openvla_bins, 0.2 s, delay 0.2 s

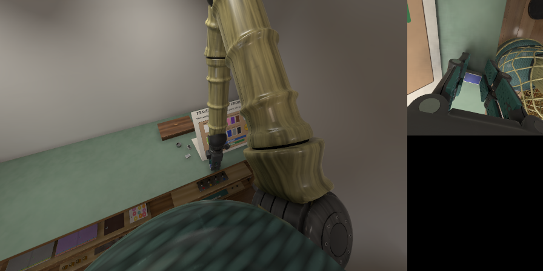R 61 167 797, 0 68 73, 20 72 -66, 29. Base. Head -33 48. Camera 727, 0 -67 -74

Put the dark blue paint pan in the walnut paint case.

133 102 116 128 125 126 49 128 128 128 128 128
